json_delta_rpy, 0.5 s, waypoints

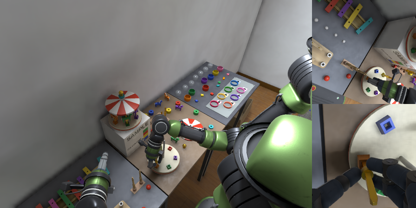R 449 93 66, -2 -10 -99, 18 -98 10, 6, tips 0 -12 144, 12 11 146, -12 11 146. L 437 368 337, 52 -27 -81, 44 -73 52, 126, tips 0 75 145, 12 -74 147, -12 -74 147. Base. Camera 123 457 934, 48 -53 -70, -75 -67 0

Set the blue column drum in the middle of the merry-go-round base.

{"right": {"position": {"x": 0.1, "y": -0.1, "z": -0.6}, "grip": 0.16, "thumb": {"thumb_x": 0.0, "thumb_y": -7.7, "thumb_z": 0.8}, "index": {"index_x": 0.0, "index_y": 6.2, "index_z": 0.4}, "middle": {"middle_x": 0.0, "middle_y": 6.9, "middle_z": 0.3}}, "left": {"position": {"x": 0.2, "y": -0.1, "z": 0.0}}}
